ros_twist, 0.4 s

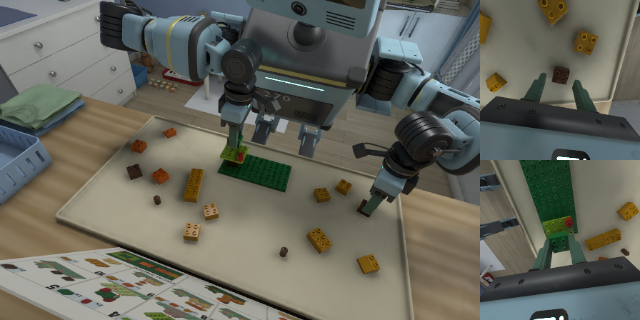R 405 -100 106, 1 -1 -100, 100 2 1, 31. L 432 265 51, 0 -1 -100, -95 32 0, 52. Base. Camera 888 47 552, -67 -18 -72, -32 94 6

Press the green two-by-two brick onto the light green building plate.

right_twist: {linear: {x: 0.001, y: 0.002, z: -0.007}, angular: {x: 0.00, y: 0.00, z: 0.00}}
right_gripper: {position: 0.000}
left_twist: {linear: {x: 0.000, y: 0.000, z: 0.000}, angular: {x: 0.00, y: 0.00, z: 0.00}}
left_gripper: {position: 0.052}
cmd_vel: {linear: {x: 0.000, y: 0.000}, angular: {z: 0.000}}
